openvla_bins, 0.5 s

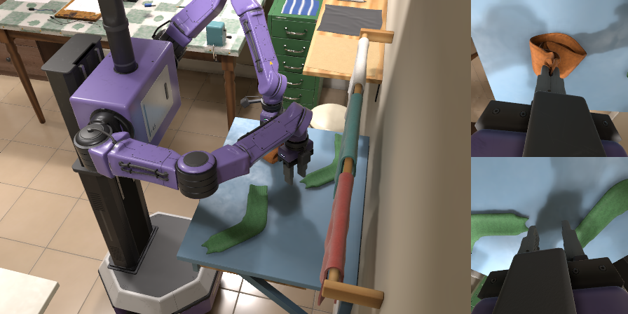R 178 56 1348, 7 76 65, -80 43 -41, 40. L 119 -73 1532, 3 71 70, -36 66 -66, 5. Base. Camera 1865, -3 -72 -70

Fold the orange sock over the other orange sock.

128 128 128 128 128 128 109 123 153 132 127 137 135 0 128 128 128
